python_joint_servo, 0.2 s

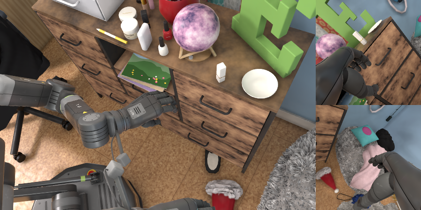R joints 101 47 -92 125 -126 82 -99, 487 -144 284, 0 0 -100, 100 0 0, 96, tips 15 -12 123, 21 106 124, 4 106 125, -13 107 122, -28 104 102. L joints 29 20 -45 123 -30 -92 53, 505 140 195, 42 20 -89, -86 -21 -46, 49, tips 15 -15 125, 21 -78 126, 4 -79 125, -12 -79 122, -27 -82 109. Torso joints 178. Camera 527 -201 911, -4 47 -88, 96 -22 -16
right.servo_j([1.764, 0.820, -1.604, 2.173, -2.202, 1.423, -1.733])
right.gripper.move(0.096)
right.move_thumb(0.015, -0.012, 0.123)
right.move_index(0.021, 0.106, 0.124)
right.move_middle(0.004, 0.106, 0.125)
right.move_ring(-0.013, 0.107, 0.122)
right.move_little(-0.028, 0.104, 0.102)
left.servo_j([0.507, 0.344, -0.786, 2.139, -0.520, -1.599, 0.923])
left.gripper.move(0.049)
left.move_thumb(0.015, -0.015, 0.125)
left.move_index(0.021, -0.078, 0.126)
left.move_middle(0.004, -0.079, 0.125)
left.move_ring(-0.012, -0.079, 0.122)
left.move_little(-0.027, -0.082, 0.109)
torso.move(0.178)

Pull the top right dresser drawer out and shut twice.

right.servo_j([1.763, 0.821, -1.604, 2.173, -2.203, 1.422, -1.733])
left.servo_j([0.513, 0.266, -0.891, 1.926, -0.784, -1.513, 1.114])
left.gripper.move(0.039)
left.move_thumb(0.015, -0.017, 0.125)
left.move_index(0.021, -0.076, 0.126)
left.move_middle(0.004, -0.077, 0.125)
left.move_ring(-0.012, -0.077, 0.122)
left.move_little(-0.027, -0.080, 0.109)
